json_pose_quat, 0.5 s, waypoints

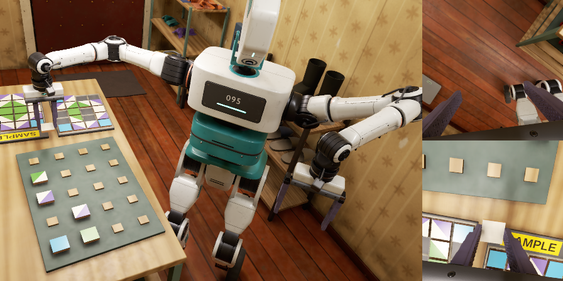R 225 -663 71, 1 0 -100, 73 -68 1, 45. L 374 303 216, 0 0 -100, 0 -100 0, 128. Base. Camera 1161 149 971, -79 -15 -60, -31 94 17
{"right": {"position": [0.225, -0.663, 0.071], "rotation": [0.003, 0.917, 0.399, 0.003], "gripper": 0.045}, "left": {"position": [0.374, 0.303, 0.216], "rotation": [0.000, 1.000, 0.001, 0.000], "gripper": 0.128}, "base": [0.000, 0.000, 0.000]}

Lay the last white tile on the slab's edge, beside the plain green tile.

{"right": {"position": [0.113, -0.700, 0.065], "rotation": [0.000, 0.922, 0.387, 0.001], "gripper": 0.035}}
